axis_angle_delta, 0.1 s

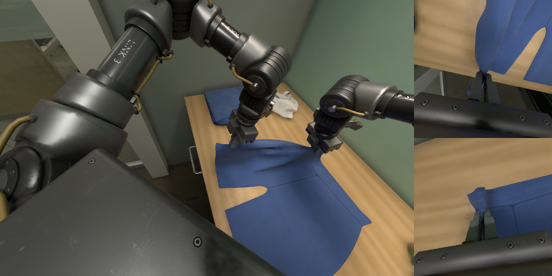R 640 -156 944, 26 -23 -94, -71 -71 -2, 7. L 445 128 999, -11 14 -99, -70 -71 -2, 6. Base. Head 32 52. Camera 115 39 1446, 53 32 -78, 52 -85 0

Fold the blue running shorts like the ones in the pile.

right position: -1.1 -1.0 0.8; rotation: 0.84 0.54 0.00 0.5; gripper: 0.7
left position: -1.9 -1.9 1.4; rotation: 0.26 -0.96 0.07 0.1; gripper: 0.7
base: 0.0 0.0 0.0
